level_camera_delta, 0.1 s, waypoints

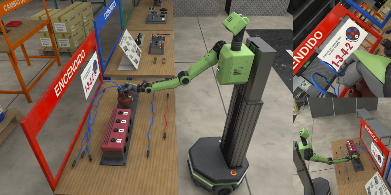R -230 966 1425, -74 -1 -67, -67 -8 74, 10, tips 18 33 125, 23 58 127, 4 58 125, -13 55 122. Base. Camera 1149, -2 59 81, 100 3 0

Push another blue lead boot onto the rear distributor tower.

R505495505500500500503t500498500i500503500m500503500r500503500 B500500500
